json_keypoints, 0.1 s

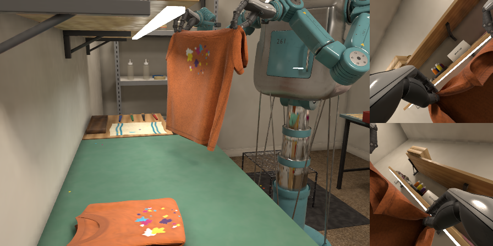R 474 -281 487, 69 13 -71, 70 13 70, 0, tips 16 36 125, 22 51 126, 4 51 125. L 484 3 487, 68 -21 -71, -68 20 -71, 0, tips 15 -37 125, 21 -52 126, 5 -49 125. Base. Camera 1284 645 414, -65 -72 -24, -74 67 0
{"right": {"points": [391.0, -297.0, 571.9, 467.0, -282.5, 479.6, 481.0, -279.9, 493.7], "thumb": [16.0, 36.0, 125.1], "index": [22.5, 51.2, 126.0], "middle": [3.7, 50.6, 125.1]}, "left": {"points": [402.5, 28.6, 571.4, 476.8, 5.5, 479.5, 490.3, 1.4, 493.7], "thumb": [15.5, -37.4, 124.8], "index": [20.6, -52.0, 125.8], "middle": [5.0, -49.0, 125.1]}, "base": [0.0, 0.0, 0.000]}

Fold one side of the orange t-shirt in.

{"right": {"points": [390.3, -298.3, 571.9, 466.4, -283.7, 479.7, 480.3, -281.1, 493.8], "thumb": [18.5, 68.8, 110.1], "index": [18.4, 30.3, 115.9], "middle": [5.3, 40.9, 120.4]}, "left": {"points": [401.8, 27.4, 571.7, 476.2, 4.5, 479.8, 489.7, 0.4, 494.0], "thumb": [18.5, -68.8, 110.3], "index": [19.2, -31.0, 115.5], "middle": [5.0, -38.7, 119.3]}, "base": [-34.8, -43.8, 0.067]}
